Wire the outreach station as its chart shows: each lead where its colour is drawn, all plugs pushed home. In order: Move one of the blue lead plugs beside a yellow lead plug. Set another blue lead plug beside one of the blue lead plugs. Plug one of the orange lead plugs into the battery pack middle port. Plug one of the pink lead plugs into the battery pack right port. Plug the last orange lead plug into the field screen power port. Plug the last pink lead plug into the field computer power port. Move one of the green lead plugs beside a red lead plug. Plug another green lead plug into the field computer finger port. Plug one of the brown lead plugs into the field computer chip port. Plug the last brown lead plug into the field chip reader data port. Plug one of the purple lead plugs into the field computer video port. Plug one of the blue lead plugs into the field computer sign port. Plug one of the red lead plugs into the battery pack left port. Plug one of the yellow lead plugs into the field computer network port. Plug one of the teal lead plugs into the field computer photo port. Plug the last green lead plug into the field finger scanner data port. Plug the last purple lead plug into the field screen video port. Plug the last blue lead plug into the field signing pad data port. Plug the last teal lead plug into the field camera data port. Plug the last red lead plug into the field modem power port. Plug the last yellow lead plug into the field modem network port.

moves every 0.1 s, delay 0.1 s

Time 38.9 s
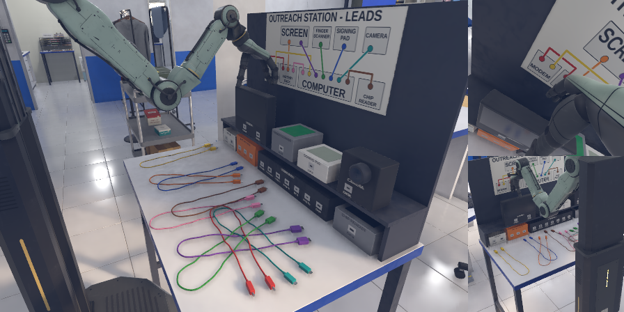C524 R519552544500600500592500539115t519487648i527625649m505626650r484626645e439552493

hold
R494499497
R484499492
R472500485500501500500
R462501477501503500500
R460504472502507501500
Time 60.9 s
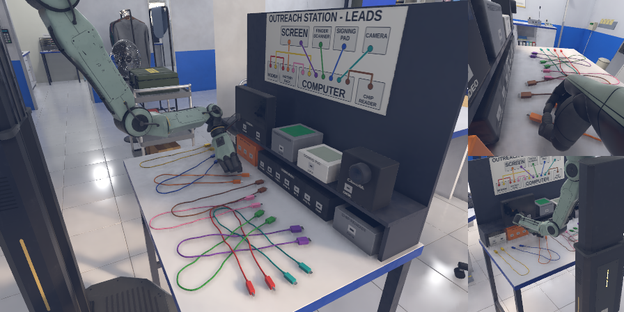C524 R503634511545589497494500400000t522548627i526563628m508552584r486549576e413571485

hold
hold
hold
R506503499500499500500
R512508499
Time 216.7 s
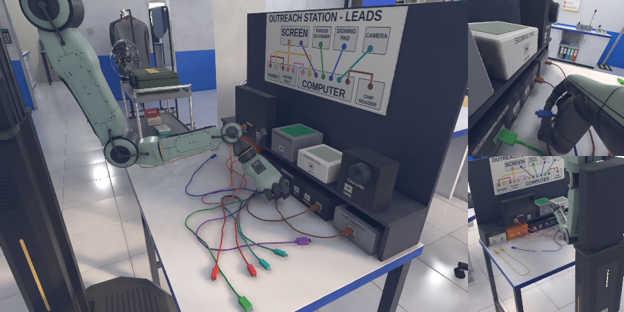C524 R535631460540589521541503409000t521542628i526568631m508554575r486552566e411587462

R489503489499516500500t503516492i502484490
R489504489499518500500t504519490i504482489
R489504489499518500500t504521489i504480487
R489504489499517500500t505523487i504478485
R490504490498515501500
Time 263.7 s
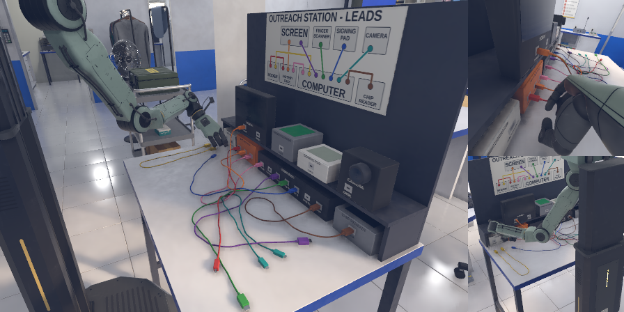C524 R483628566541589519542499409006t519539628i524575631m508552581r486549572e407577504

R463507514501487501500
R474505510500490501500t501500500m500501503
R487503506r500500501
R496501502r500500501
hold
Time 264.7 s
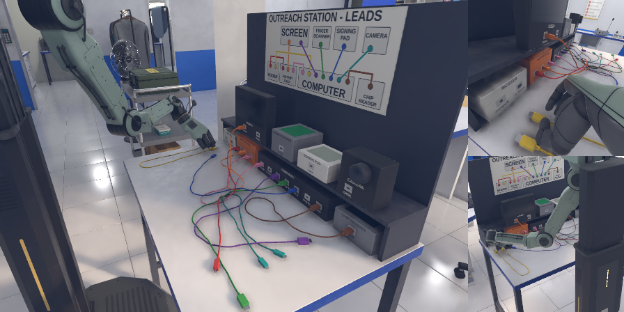C524 R469634577537589526558500419009t522536629i523577631m508553589r486548580e400579503

R507511499
R506504494
R506501491
R505502492
R503506495
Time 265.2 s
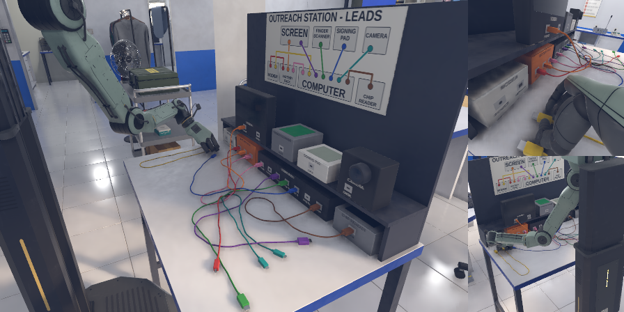C524 R473638576537589526556501417011t522535629i523577631m508553589r486548580e402578504

R501510498
hold
R500503500
Rm499500500
hold
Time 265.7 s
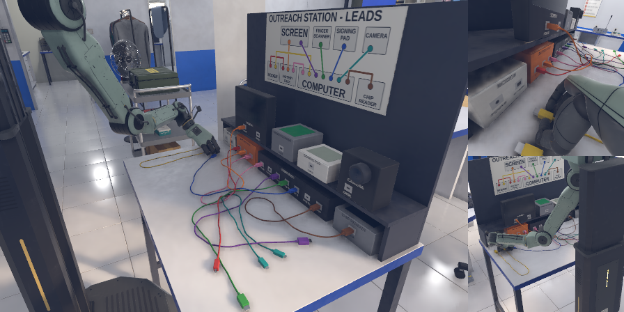C524 R474640575538589526556500417010t522536628i523577631m508553589r486548580e402578504

hold
Rm500500501
Rt500501501i500498500
R500502500t500505500i501495500
R500501500
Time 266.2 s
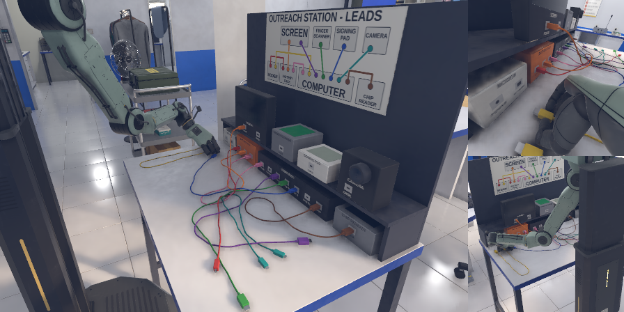C524 R474640575538589526556500417009t522536628i523576631m508552590r486548580e402578504

Ri501495500
Ri500495500
Rt500501499i500496498m500500499
R500499499t501510494i502489493m500500496r500500497
R498491498t502518490i504482489r500500496
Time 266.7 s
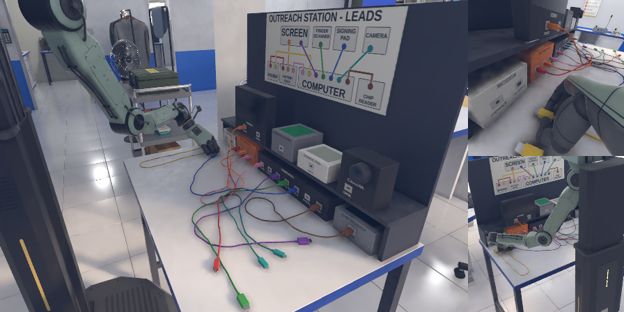C524 R474640575538589526556500417003t523539628i524571630m508552589r486548580e402578504

R494481495t502515492i503485491m500500496
R485476485501501499500t501513495i502487494m500500496r500500496
R478477474501502498500t501512495i502488494m500500496
R474480466501502498500t502514494i503486493m500500496r500500497
R474483461501502498500t502516492i503484490m500500496r500501497
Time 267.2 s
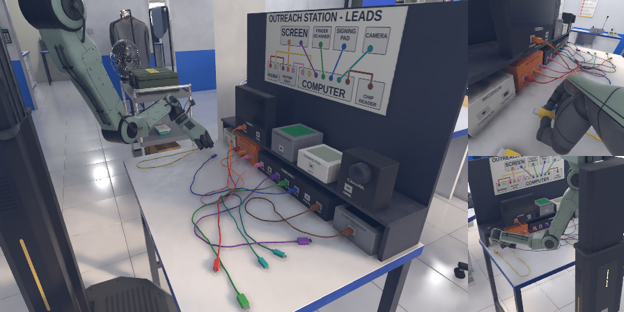C524 R466629566539588527555501416002t522540628i524570630m508553583r486548574e398582495

R482485457501503498500t503518491i504482489m500500496r500501497
R491487454501504498500t503520489i501480487m500500497r500501497
R504489453500504498500t503521489i499479487m500501497r500501497
R515490453500504498500i503479486
R520490454500504498500m500501498r500501498
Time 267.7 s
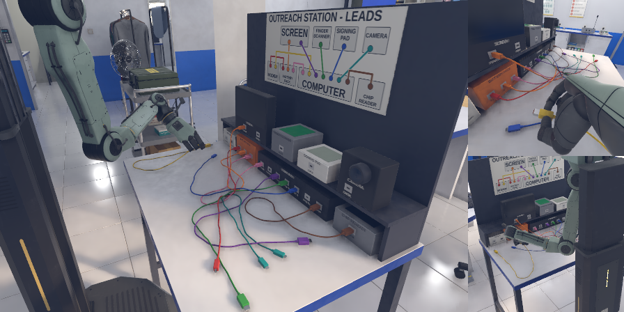C524 R461622542544586526550501414002t521541628i526570631m508553577r486550569e390589473

R522491455500504499500
R526493457500504499500
R529494459500503498500
R532495461
R535497463
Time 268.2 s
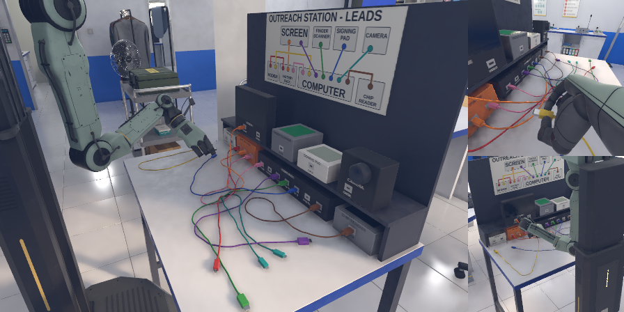C524 R475617517546585525546501411002t521541628i525570631m508554576r486551567e387590460

R536498464
R537498465t506521488r500501500
R542502471499501501500
R547506478499501502500
R550511488499500503500
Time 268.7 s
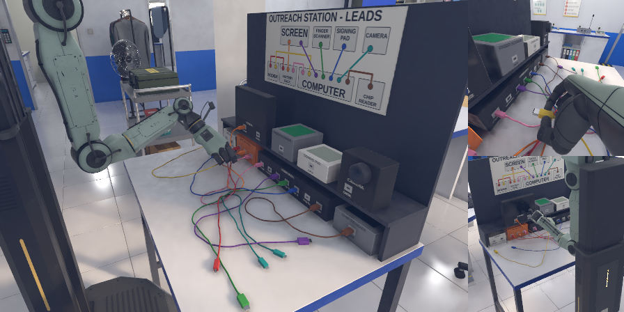C524 R497617499545586524545502411002t522541628i525570631m508554576r486551567e387590459

R550516497498500504500
R542520502498501504500
R530523505
R519523506500500500500
R511519506
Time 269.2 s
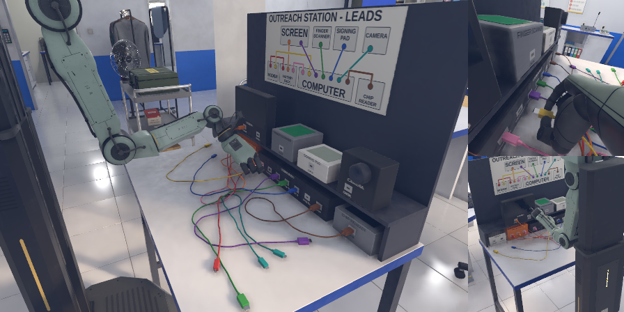C524 R519628498539589523545503411002t522541628i525570631m508554576r486552567e404588468

R506511504
hold
Rt505520489i503480486
Rt504516492i502483489m500501499r500501499
Rt504511495i501487492m500501498r500501498
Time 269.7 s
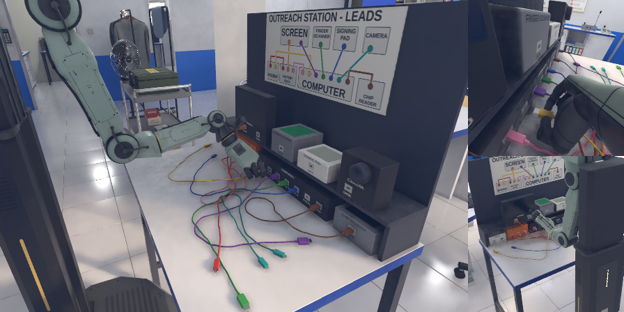C524 R521632499539589523545503411002t522541628i526570631m508554576r486552567e406587470

R505500503500502499500t503509496i499490494r500501499
R510500506501504499500i499490494m501500500
R510500506i502491495r500500501
R508500504500501500500
R506500503
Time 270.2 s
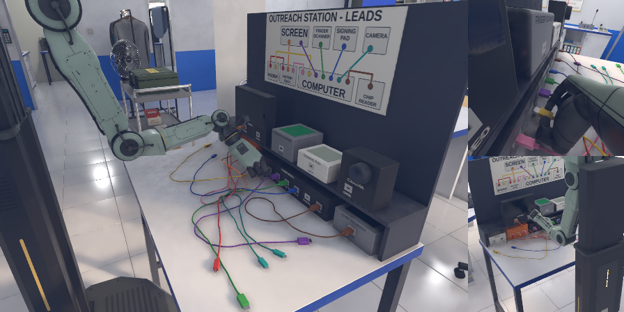C524 R525632502541588522542503409003t524540628i524570631m509555574r486553566e410586472

R504500502
R503500502t502511495i502489494m499499501r500499500
R504499503t502513494i502487493
Rt503515493i503485491
Rt504518491i504483489
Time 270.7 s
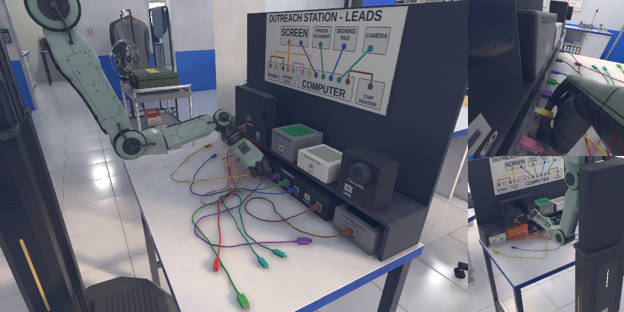C524 R526632502541588522542503409003t523540628i524570631m508554575r486552567e412586473

Rt504520490i504481488
Rt504522488i505479486
Ri505480487
hold
hold
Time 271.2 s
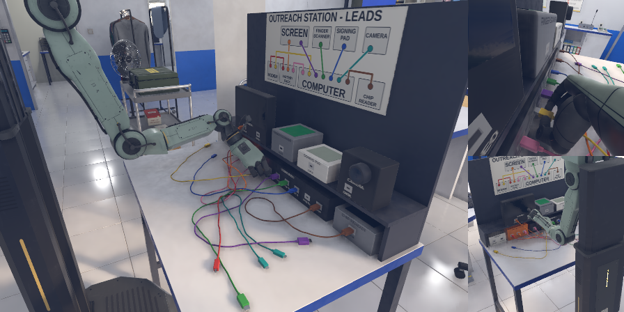C524 R526632502541588522542503409002t524541628i524570630m508554575r486552567e412586473

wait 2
R501500501
R499500500
R498499500
R497498500t503519490i504481488
Rt502515493i503485491m500501499r500501499
